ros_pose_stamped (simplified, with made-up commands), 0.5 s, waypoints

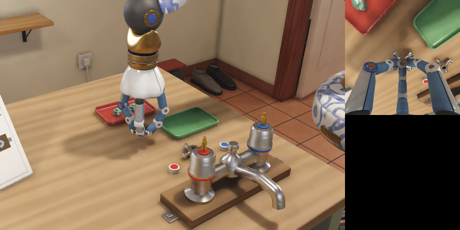R 621 -118 42, 1 0 -100, -45 89 0, 13, tips 0 -20 146, 16 10 146, -4 2 145. Camera 970 633 556, -42 -76 -50, -88 47 4
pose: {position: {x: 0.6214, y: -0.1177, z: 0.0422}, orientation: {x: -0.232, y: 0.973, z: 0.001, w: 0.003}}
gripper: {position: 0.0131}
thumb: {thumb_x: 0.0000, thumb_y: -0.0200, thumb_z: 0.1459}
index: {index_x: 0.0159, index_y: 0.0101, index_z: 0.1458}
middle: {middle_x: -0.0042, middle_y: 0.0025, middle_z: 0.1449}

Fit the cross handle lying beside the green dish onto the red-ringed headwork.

pose: {position: {x: 0.6146, y: -0.0236, z: 0.1222}, orientation: {x: -0.233, y: 0.973, z: 0.001, w: 0.002}}
gripper: {position: 0.0000}
thumb: {thumb_x: 0.0000, thumb_y: -0.0120, thumb_z: 0.1429}
index: {index_x: 0.0069, index_y: 0.0030, index_z: 0.1408}
middle: {middle_x: 0.0028, middle_y: -0.0026, middle_z: 0.1399}
